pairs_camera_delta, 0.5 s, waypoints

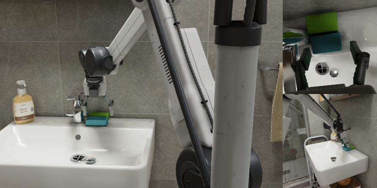R -169 74 1411, 3 82 57, 100 1 -6, 90. Base. Camera 1361, -1 -97 -26

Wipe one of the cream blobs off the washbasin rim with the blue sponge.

position x=-8 y=+35 z=+23 rotation rx=-0.1 ry=+0.2 rz=+0.1 | base forward=+0 left=+0 turn_left=+0.0
